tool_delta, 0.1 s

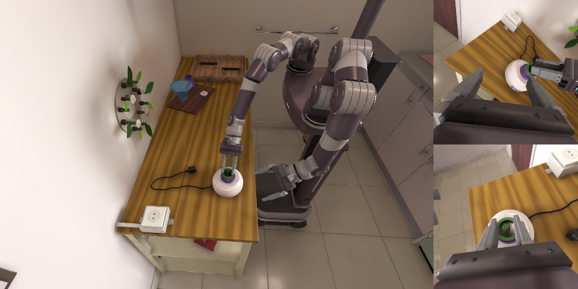R 38 781 539, -15 71 -69, -97 1 22, 34. L 166 752 444, -81 59 -3, -28 -34 90, 94. Base. Camera 897, -1 75 66, 100 1 0

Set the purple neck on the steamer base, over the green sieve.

R500500496500500500500 L500500500500500500500
